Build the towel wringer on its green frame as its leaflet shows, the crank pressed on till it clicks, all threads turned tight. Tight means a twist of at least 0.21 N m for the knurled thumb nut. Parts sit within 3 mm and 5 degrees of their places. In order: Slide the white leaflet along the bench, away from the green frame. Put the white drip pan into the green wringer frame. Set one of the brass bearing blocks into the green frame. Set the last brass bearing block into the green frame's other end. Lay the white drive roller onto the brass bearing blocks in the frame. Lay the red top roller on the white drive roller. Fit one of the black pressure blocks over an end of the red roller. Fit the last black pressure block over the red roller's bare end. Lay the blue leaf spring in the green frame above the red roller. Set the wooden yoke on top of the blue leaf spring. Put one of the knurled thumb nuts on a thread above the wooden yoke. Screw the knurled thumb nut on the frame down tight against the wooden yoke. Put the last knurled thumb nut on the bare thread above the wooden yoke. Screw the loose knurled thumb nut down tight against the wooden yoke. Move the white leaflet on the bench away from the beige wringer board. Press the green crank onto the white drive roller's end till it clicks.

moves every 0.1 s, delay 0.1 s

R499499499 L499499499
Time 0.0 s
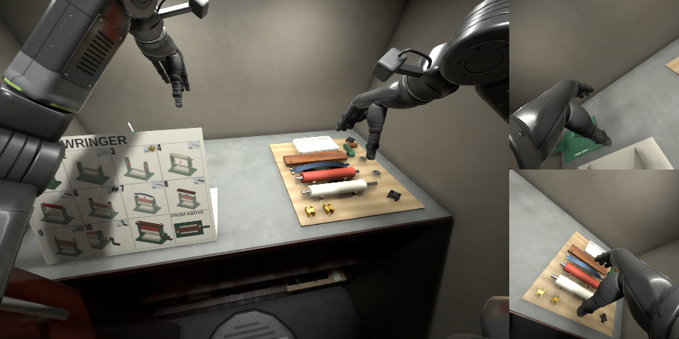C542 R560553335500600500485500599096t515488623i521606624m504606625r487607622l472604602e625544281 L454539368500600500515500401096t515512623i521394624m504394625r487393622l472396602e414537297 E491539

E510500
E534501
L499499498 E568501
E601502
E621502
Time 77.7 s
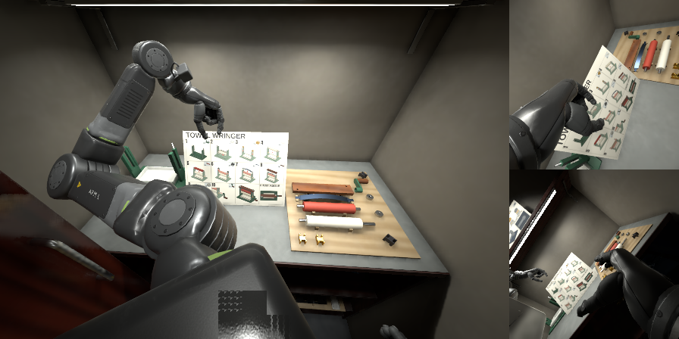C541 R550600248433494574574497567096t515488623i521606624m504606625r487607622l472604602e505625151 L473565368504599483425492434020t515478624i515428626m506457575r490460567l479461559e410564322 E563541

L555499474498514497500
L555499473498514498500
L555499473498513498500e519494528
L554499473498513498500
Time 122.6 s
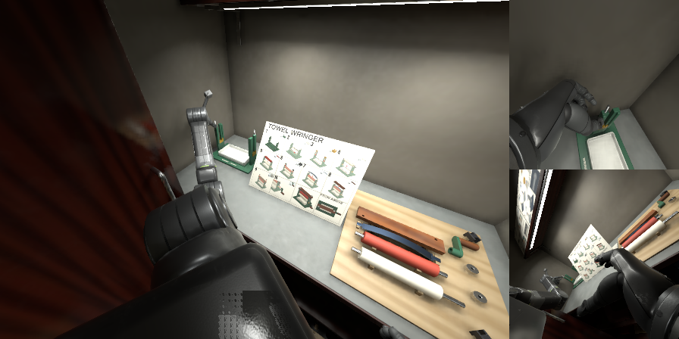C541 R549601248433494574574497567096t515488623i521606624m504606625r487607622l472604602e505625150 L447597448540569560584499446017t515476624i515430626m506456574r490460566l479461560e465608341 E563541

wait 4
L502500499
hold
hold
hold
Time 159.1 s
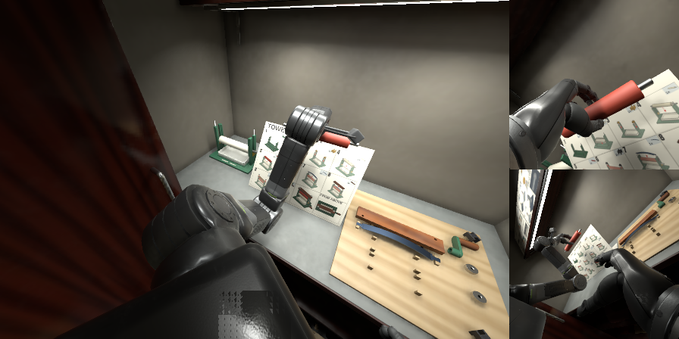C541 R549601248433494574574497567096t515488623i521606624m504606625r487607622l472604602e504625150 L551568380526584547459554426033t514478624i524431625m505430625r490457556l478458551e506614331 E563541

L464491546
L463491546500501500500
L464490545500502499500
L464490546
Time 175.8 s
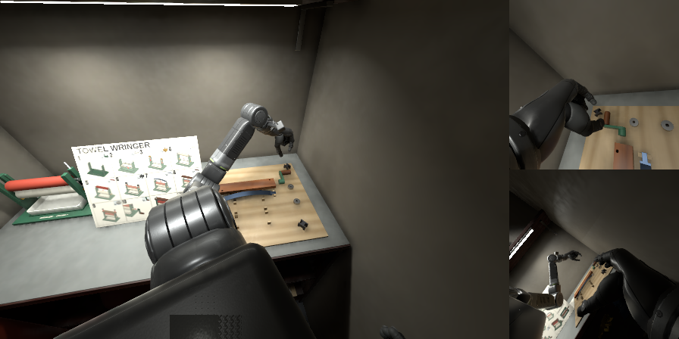C541 R549601248433494574574497567096t515488623i521606624m504606625r487607622l472604602e504625150 L535605399521597491422511439020t515478624i515429625m506456574r490460566l478461560e460603344 E563541

L514541541491500500500
L514541540491500500500
L514539539491500500500
L511532532493500499500
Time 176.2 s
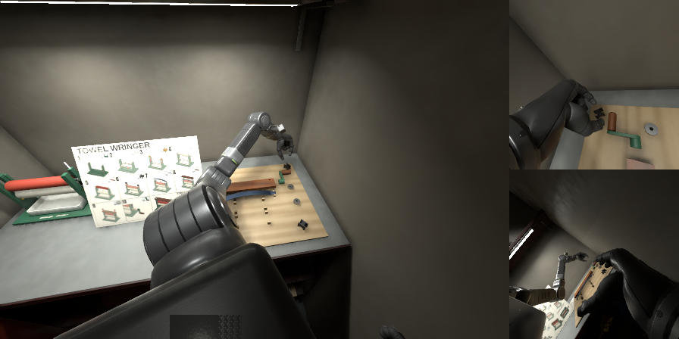C541 R549601248433494574574497567096t515488623i521606624m504606625r487607622l472604602e504625150 L540622415520595477421502438020t515478624i515429625m506456574r490460566l478461560e471598350 E563541

L509522523495500499500
L505512512
hold
L501499500
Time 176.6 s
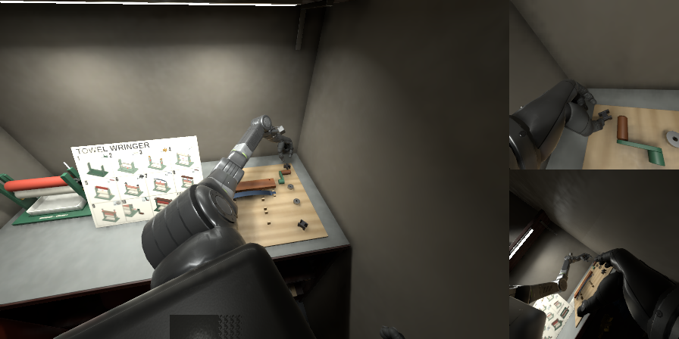C541 R549601248433494574574497567096t515488623i521606624m504606625r487607622l472604602e504624150 L542628421521594473421500439020t515478624i515429625m506456574r490460566l478461560e478595352 E563541

hold
hold
L503511496
L504523493500499501500
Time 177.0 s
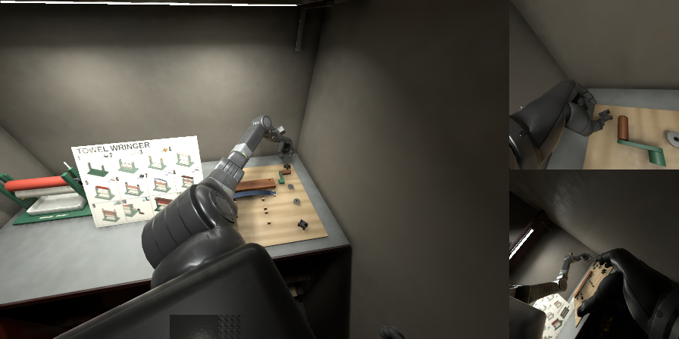C541 R549601248433494574574497567096t515488623i521606624m504606625r487607622l472604602e504625150 L542629421521594473421500438020t515478624i515429625m506456574r490460566l478461560e478596352 E563541

L505528491
L505521493
L504512495
hold
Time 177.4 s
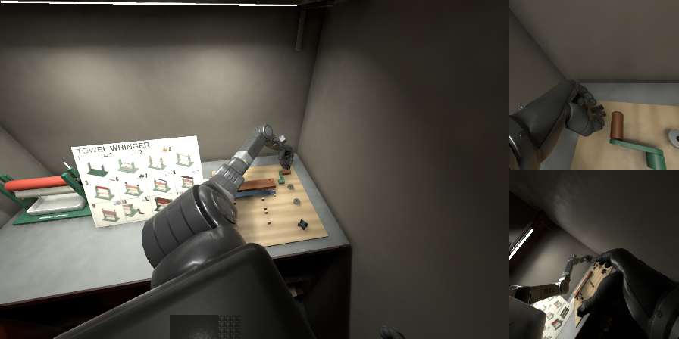C541 R549601248433494574574497567096t515488623i521606624m504606625r487607622l472604602e504625150 L544638418521594473422500438020t515478624i515429625m506456574r490460566l478461560e478600349 E563541

hold
L501499500
hold
Lt500494500i500504500
hold
Li500504500
Lt500495500i500505500
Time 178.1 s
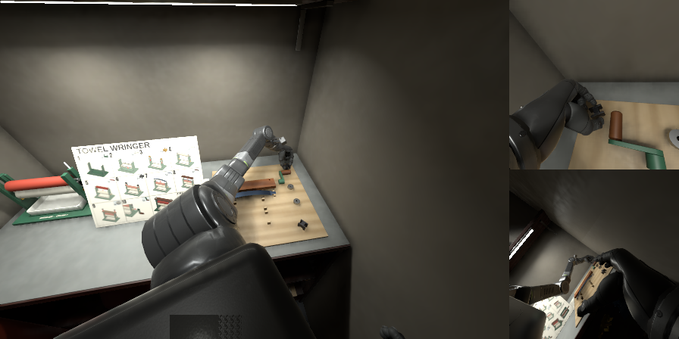C541 R549601248433494574574497567096t515488623i521606624m504606625r487607622l472604602e504625150 L544639418521594473422500438014t515473624i515432625m506456574r490460566l478461560e478600349 E563541

Lt500496500
Lt500496500i500505500
Lt500501500i500501500
Lt500493498i501507498m500500499r500500499l501500499
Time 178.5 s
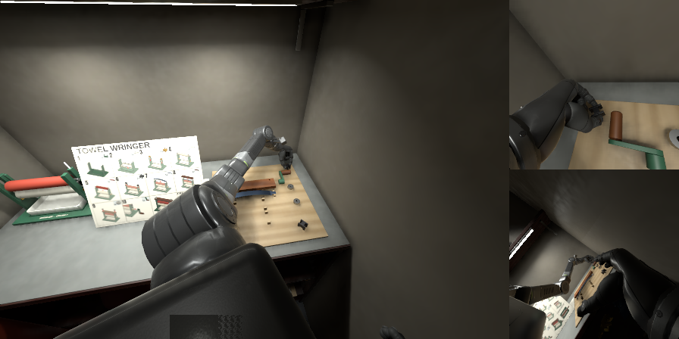C541 R549601248433494574574497567096t515488623i521606624m504606625r487607622l472604602e504625150 L544638418521594473422500438009t515470625i515436626m506456574r490460566l478461560e478600349 E563541

Lt501485495i502514495m500500497r500500497l501500497
Lt502480493i503519493
L501492499m500500497r500500497l501500497
L501478499t502481494m500500497r500500497l501500497
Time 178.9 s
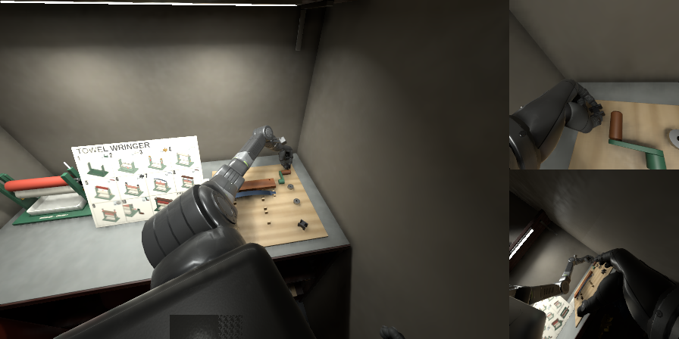C541 R549601248433494574574497567096t515488623i521606624m504606625r487607622l472604602e504625150 L544638418521594473422500438006t515468624i516438625m506456571r490460563l479461557e478600349 E563541

L501469499m500500497r500500497
L501468499m500500497r500500497l500500498
L501477499m500500497r500500497l500500498
L501487500
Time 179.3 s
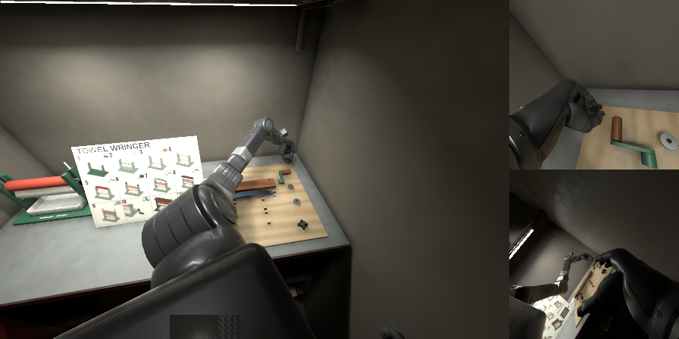C541 R549601248433494574574497567096t515488623i521606624m504606625r487607622l472604602e504625150 L544627418521594474422500438006t515468624i516437625m507456567r491460560l479461554e477597351 E563541

Lm500500497r500499498l500499498
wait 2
Lm500499498r499499499l500499499
hold
L501500499
Lr500499499l500499499
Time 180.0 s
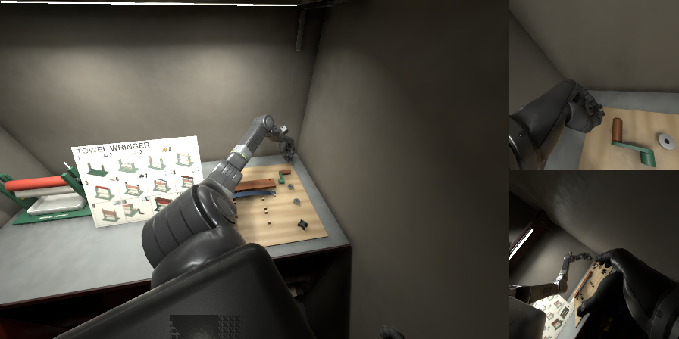C541 R549601248433494574574497567096t515488623i521606624m504606625r487607622l472604602e504625150 L544626418521594473422500438007t515468624i516437625m507455563r490459557l479459552e477597351 E563541

hold
hold
L500493494502495499500r500499499
L499485488504490498500
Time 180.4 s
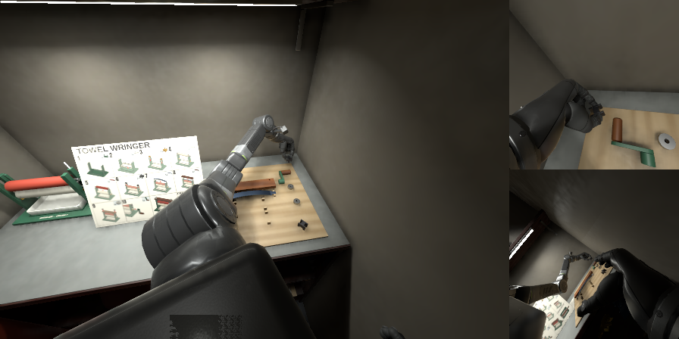C541 R549601248433494574574497567096t515488623i521606624m504606625r487607622l472604602e504625150 L543626417522594474423500436007t515468624i516437625m507455563r490458556l478458551e475597351 E563541

L498478482506485498500
L497475480506483497500
L497473479506481497500e481518482
L497473479506481496500
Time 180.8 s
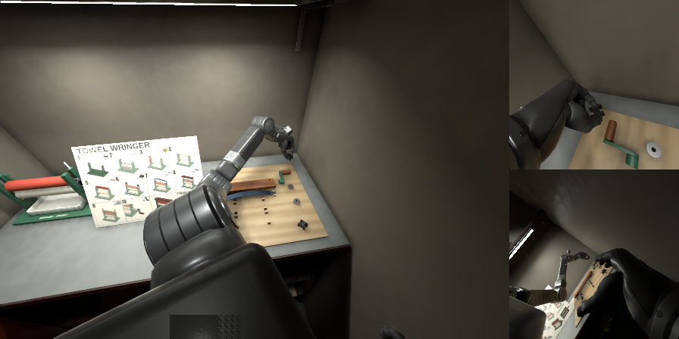C541 R549601248432494574574497567096t515488623i521606624m504606625r487607622l472604602e504625150 L542617411530595488439509421007t515468624i516437625m507455563r490457556l478458551e466604344 E563541

L498474479506481497500
L499475479507481497500
L499474479507481497500
L499474478506481497500
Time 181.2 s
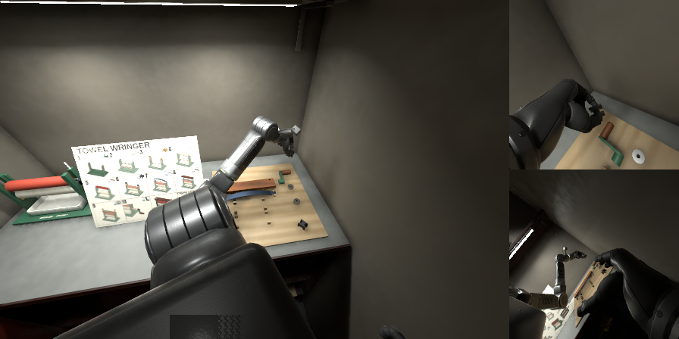C541 R549601248432494574574497567096t515488623i521606624m504606625r487607622l472604602e504625150 L541606403535593506463520409007t515468624i516437625m507455563r490457556l478458551e463610339 E563541

L498474479506481497500
L499475479506481498500
L499475479506482498500
L500474479506482498500
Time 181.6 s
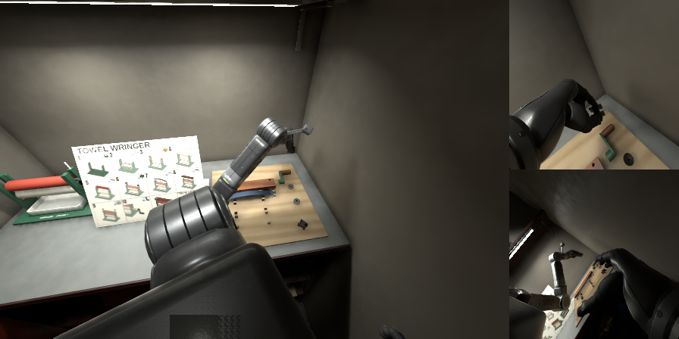C541 R549601248433494574574497567096t515488623i521606624m504606625r487607622l472604602e504625150 L539596396536590523488529405007t515468624i516437625m507455563r490457556l478458551e467613337 E563541

L500475479507481497500
L500475479507481497500
L500475479506481498500
L500475480506481498500
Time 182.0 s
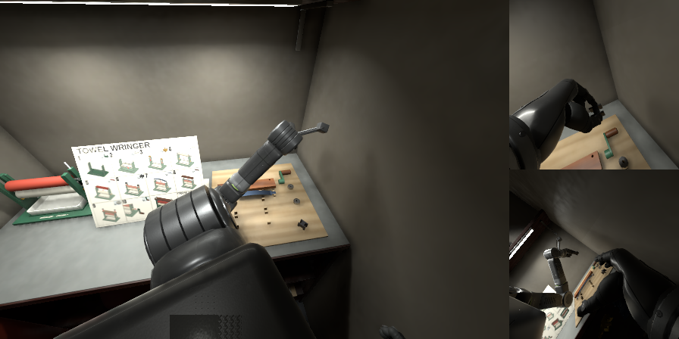C541 R549601248433494574574497567096t515488623i521606624m504606625r487607622l472604602e504625150 L538586388532586541514538409007t515468624i516437625m507455563r490457556l478458551e474612339 E563541

L500475481506481498500e534495507
L501475481507482498500e557510486
L501475480506482498500e575518468
L502477479505482498500e572514465
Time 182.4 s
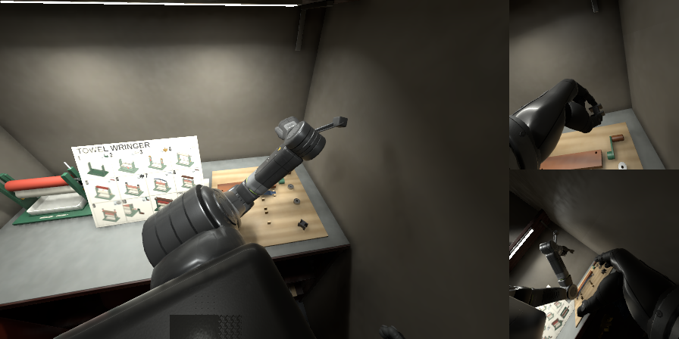C541 R549600248433494574574497567096t515488623i521606624m504606625r487607622l472604602e504625150 L537576381523580555538545419007t515468624i516437625m507455563r490457556l478458551e494615334 E563541

L502480483505484499500e551503476
L501485488504488500500e533499485
L501492494
L501497498t503481494
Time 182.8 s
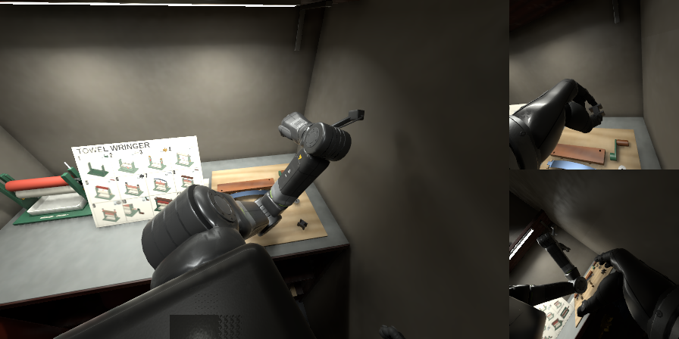C541 R549600248433494574574497567096t515488623i521606624m504606625r487607622l472604602e504625151 L536570377515577563552548429007t515468624i516437625m507455563r490457556l478458551e509616327 E563541

hold
L502500500500500500500
L502499500
B500500503
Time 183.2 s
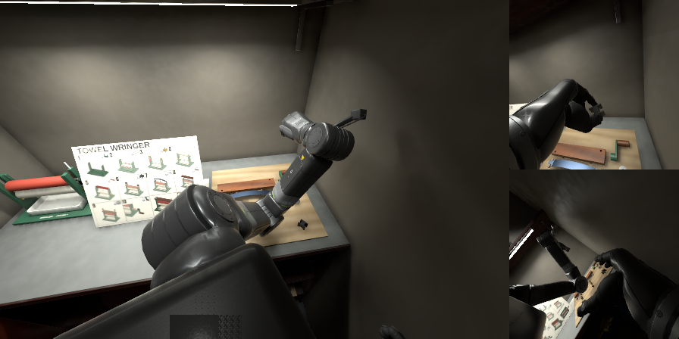C541 R549600248433494574574497567096t515488623i521606624m504606625r487607622l472604602e504625150 L536570376515577563552548429007t516468624i516437625m507455563r490457556l478458551e509615327 E563541

B498501511
B496503523
B494505536
B492506548
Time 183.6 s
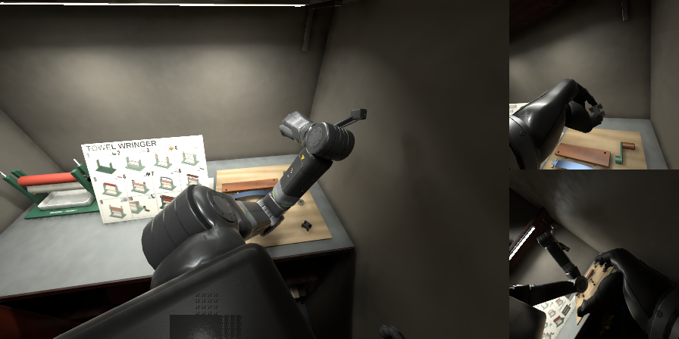C541 R549601248433494574574497567096t515488623i521606624m504606625r487607622l472604602e503625151 L536569377515577563552548429007t516468624i516437625m507455563r490457556l478458551e509615328 E563541

B489507558
B488508566
B487509573
B486509578
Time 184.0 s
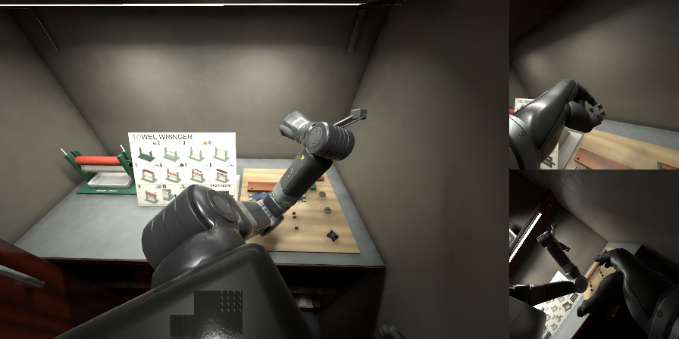C541 R549600248433494574574497567096t515488623i521606624m504606625r487607622l472604602e504625150 L536569377515577563552548429007t516468624i516437625m507455563r490457556l478458551e509615327 E563541

B485509582
B486509583
B486509582
B486509579
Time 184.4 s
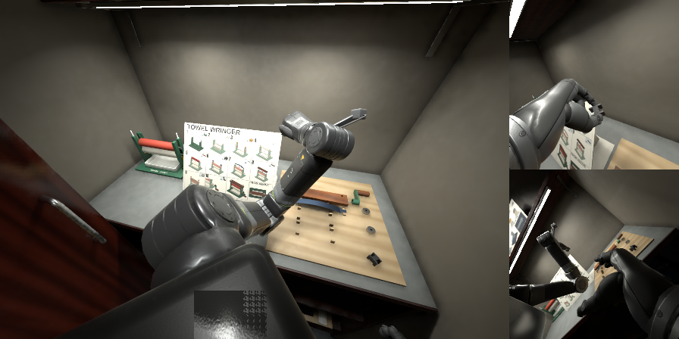C541 R549600248432494574574497567096t515488623i521606624m504606625r487607622l472604602e504625150 L536570377515577562552548429007t516468624i516437625m507455563r490457556l478458551e509615327 E563541

B487509572
B488508566
B490507556
B492505546
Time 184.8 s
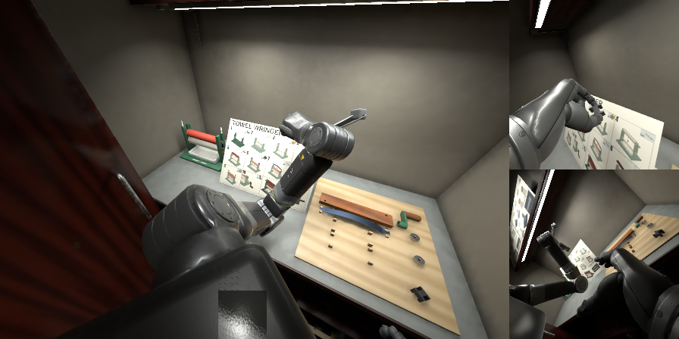C541 R549600248432494574574497567096t515488623i521606624m504606625r487607622l472604602e504625150 L536570376515577562552548429007t516468624i516437625m507455563r490457556l478458551e509615327 E563541

B495504534
B496503522
hold
hold
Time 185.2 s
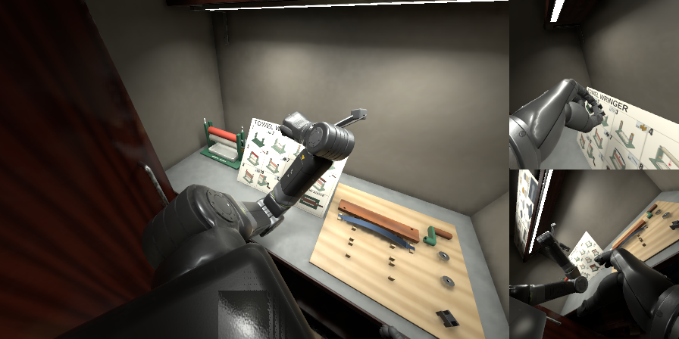C541 R549600248433494574574497567096t515488623i521606624m504606625r487607622l472604602e504625150 L537570377515577562552548429007t516468624i516437625m507455563r490457556l478458551e509615327 E563541

hold
hold
hold
hold
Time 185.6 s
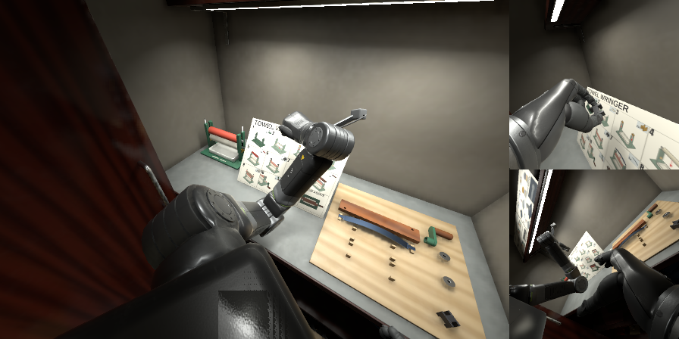C541 R549600248433494574574497567096t515488623i521606624m504606625r487607622l472604602e504625150 L536569377515577563552548429007t516468624i516437625m507455563r490457556l478458551e509615327 E563541

L492495513498499499500e508498497
L482490527496497499500e517495496
L474486539495495498500e527488496
L470485544494494498500e532481499
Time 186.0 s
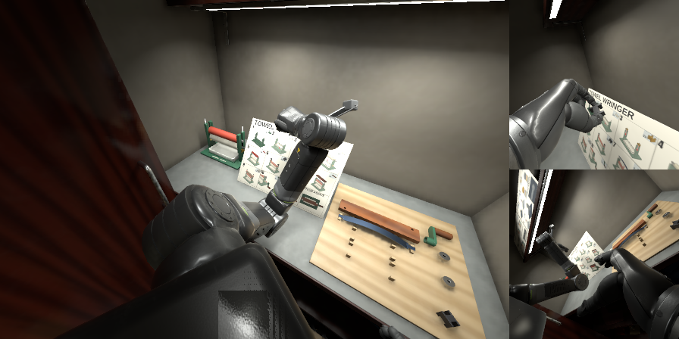C541 R549600248433494574574497567096t515488623i521606624m504606625r487607622l472604602e504625150 L530567385514579559555544429007t516468624i516437625m507455563r490457556l478458551e515613326 E563541

L467487548493494497500e534475502
L466490549493493496500e525471511
L466494549493492496500e510471522
L465495549493492496500
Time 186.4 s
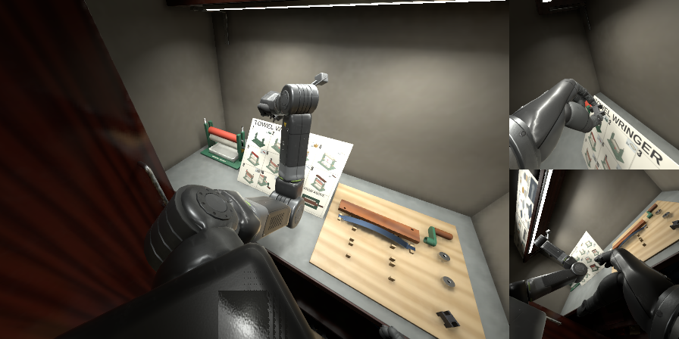C541 R549601248433494574574497567096t515488623i521606624m504606625r487607622l472604602e504625150 L517563404513584552563533430007t516468624i516437625m507455563r490457556l478458551e524602330 E563541

L464497549492492495500
L464499549492492495500
L464502548492491495500
L464506547492491494500
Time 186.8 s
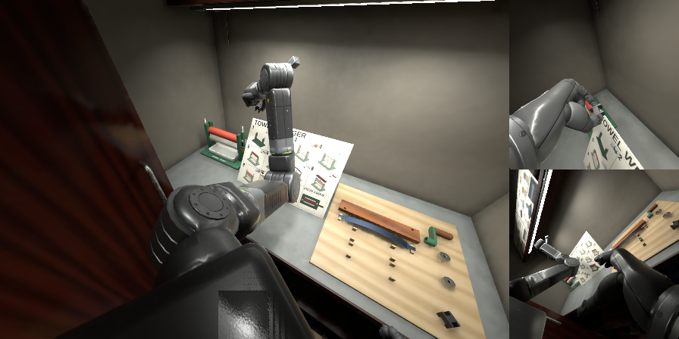C541 R549600248433494574574497567096t515488623i521606624m504606625r487607622l472604602e504625150 L503564423514589543572521434007t516468624i516437625m507455563r490457556l478458551e521591342 E563541

L463514542491490494500
L464524534491490494500
L470537519491491494500
L478544504493492495500
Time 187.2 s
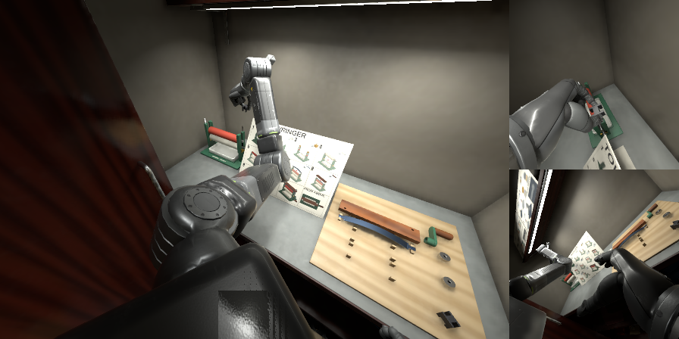C541 R549600248433494574574497567096t515488623i521606624m504606625r487607622l472604602e504625150 L490573436517593533581506442007t516468624i516437625m507455563r490457556l478458551e514584350 E563541

L486541495495494497500
L492533493497496498500
L497526495e495517493
L500525498
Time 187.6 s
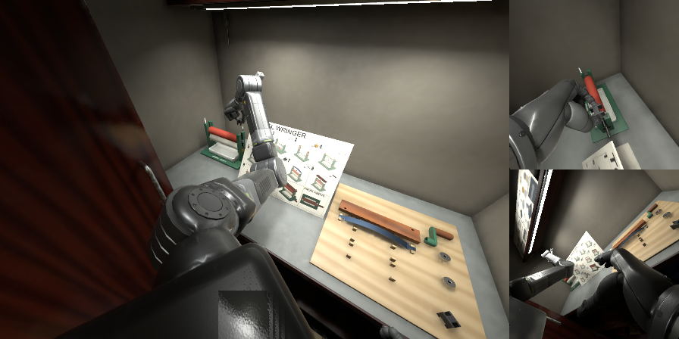C541 R549601248433494574574497567096t515488623i521606624m504606625r487607622l472604602e504625150 L485588435519594529585500447007t516468624i516437625m507455563r490457556l478458551e512591347 E563541

L500521500
L501518500
L501510499
hold
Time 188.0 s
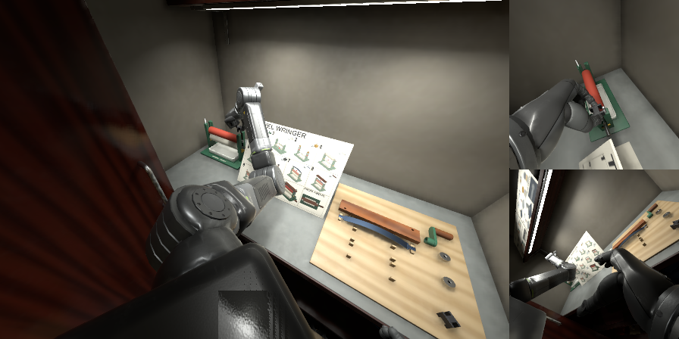C541 R549601248433494574574497567096t515488623i521606624m504606625r487607622l472604602e504625150 L485596435518594529585500447007t516468624i516437625m507455563r490457556l478458551e512596344 E563541

hold
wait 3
L501501500
L501503500499501500500
L502505500499502500500
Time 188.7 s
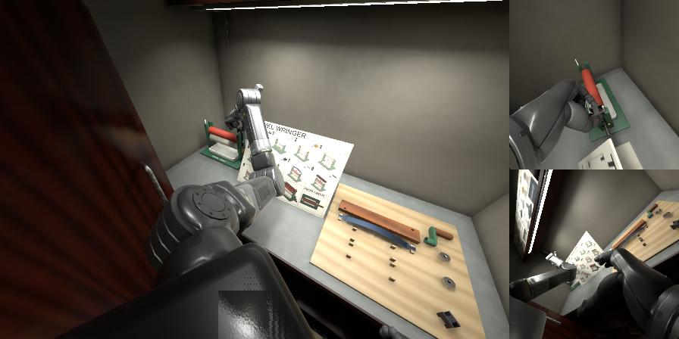C541 R549601248433494574574497567096t515488623i521606624m504606625r487607622l472604602e504625150 L485596435518594529584500446007t516468624i516437625m507455563r490457556l478458551e511596344 E563541

L501505499500502501500
L501506499
L501505500
L502505500
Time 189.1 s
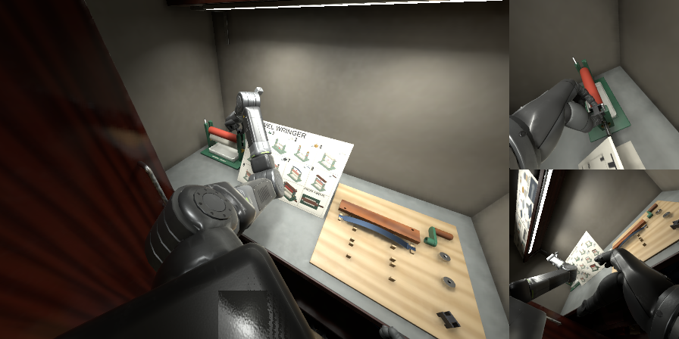C541 R549601248433494574574497567096t515488623i521606624m504606625r487607622l472604602e504625150 L485599435518594528583500445007t516468624i516437625m507455563r490457556l478458551e511598344 E563541

L502506499
L502506499
L501505499
L501505499t501481493
